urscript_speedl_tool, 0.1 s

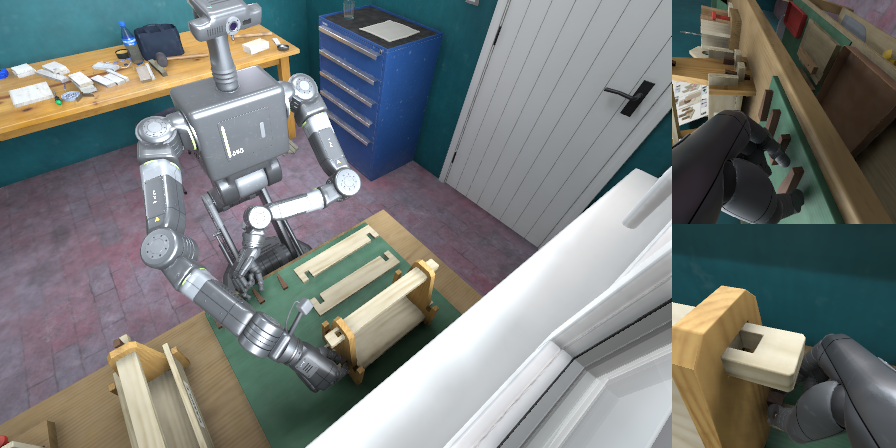R 22 790 254, 48 81 35, 61 -1 -79, 1, tips 15 36 124, 16 58 125, 7 45 62, -10 43 56, -22 41 51. L -232 857 477, 39 79 -48, 78 0 63, 14, tips 15 -26 125, 15 -67 125, 7 -43 74, -10 -41 66, -21 -39 60. Base. Camera 880, 1 75 66, 100 -1 0

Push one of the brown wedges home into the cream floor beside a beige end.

speedl(in_tool([-0.026, 0.007, 0.038, -0.04, 0.03, -0.04]), a=5) # right
rq_move(255) # right
set_thumb([0.000, 0.000, 0.000]) # right
set_index([0.000, 0.000, 0.000]) # right
set_middle([0.000, 0.000, 0.000]) # right
set_ring([0.000, 0.000, 0.000]) # right
set_little([0.000, 0.000, 0.000]) # right
speedl(in_tool([0.000, 0.000, 0.000, 0.00, 0.00, 0.00]), a=5) # left
rq_move(217) # left
set_thumb([0.000, 0.000, 0.000]) # left
set_index([0.000, 0.000, 0.000]) # left
set_middle([0.000, 0.000, 0.000]) # left
set_ring([0.000, 0.000, 0.000]) # left
set_little([0.000, 0.000, 0.000]) # left
set_base([0.000, 0.000, 0.00])
